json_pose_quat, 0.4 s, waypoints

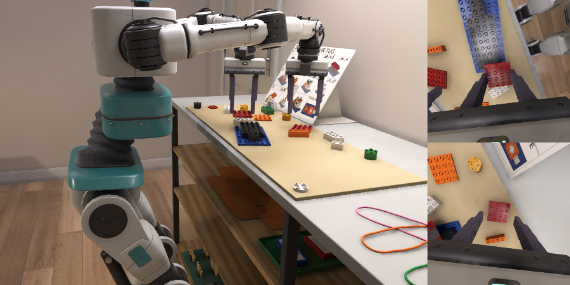R 587 -21 934, 0 0 -100, 79 -61 0, 77. L 392 37 936, -1 1 -100, -96 29 1, 56. Base. Camera -67 -1140 1204, 28 91 -29, 96 -29 1
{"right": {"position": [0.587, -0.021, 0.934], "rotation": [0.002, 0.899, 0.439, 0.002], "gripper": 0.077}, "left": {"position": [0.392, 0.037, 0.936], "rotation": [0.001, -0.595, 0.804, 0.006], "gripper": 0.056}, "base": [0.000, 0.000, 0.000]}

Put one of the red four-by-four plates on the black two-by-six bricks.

{"right": {"position": [0.586, -0.021, 0.933], "rotation": [0.001, 0.897, 0.442, 0.001]}, "left": {"position": [0.400, -0.014, 0.930], "rotation": [-0.002, -0.598, 0.801, 0.001], "gripper": 0.045}}
